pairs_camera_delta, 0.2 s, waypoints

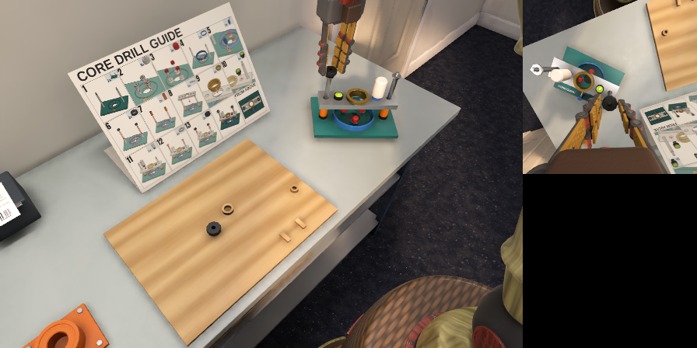R 168 -264 866, 1 62 78, -90 35 -27, 34. Camera 700, -1 -62 -78

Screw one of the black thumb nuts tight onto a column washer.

position x=+0 y=+1 z=-1 rotation rx=-0.3 ry=+0.1 rz=-0.1 grip=+9
